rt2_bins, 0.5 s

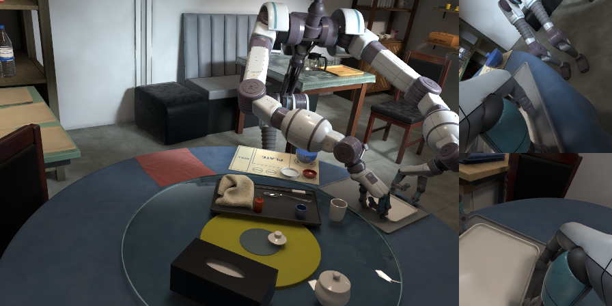R 859 62 26, -11 22 -97, 89 46 0, 35, tips 20 20 153, 21 97 155, 8 54 93. L 778 230 26, 11 -23 -97, 90 44 0, 35, tips 23 -20 153, 22 -96 155, 8 -54 93. Base. Camera 1977 -734 794, -88 19 -43, 16 98 9

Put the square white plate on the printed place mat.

0 127 130 133 128 128 128 181 129 128 128 128 127 127 128 128 128 130 126 133 128 128 128 179 127 128 128 128 128 128 128 128 128 128 128 128
